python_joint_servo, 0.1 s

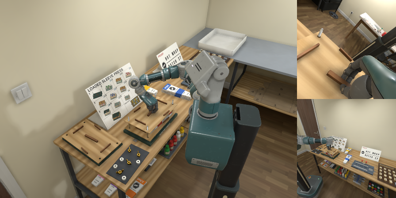R joints 74 72 -87 94 -74 110 36, 366 -377 119, -3 1 -100, -98 21 3, 7, tips 16 37 123, 23 59 125, 6 58 124, -10 43 56, -22 41 51. Torso joints 713. Base. Camera 107 688 1062, 20 -76 -61, -97 -25 0
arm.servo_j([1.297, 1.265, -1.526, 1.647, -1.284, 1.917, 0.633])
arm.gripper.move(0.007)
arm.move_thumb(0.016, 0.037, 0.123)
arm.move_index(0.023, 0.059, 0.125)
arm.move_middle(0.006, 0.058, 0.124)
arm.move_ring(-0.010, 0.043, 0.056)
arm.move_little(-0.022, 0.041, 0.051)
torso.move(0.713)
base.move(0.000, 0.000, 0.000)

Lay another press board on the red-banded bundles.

arm.servo_j([1.252, 1.253, -1.538, 1.624, -1.307, 1.856, 0.609])
arm.gripper.move(0.000)
arm.move_thumb(0.015, 0.052, 0.117)
arm.move_index(0.022, 0.053, 0.122)
arm.move_middle(0.005, 0.049, 0.120)
arm.move_ring(-0.011, 0.043, 0.055)
arm.move_little(-0.021, 0.041, 0.052)
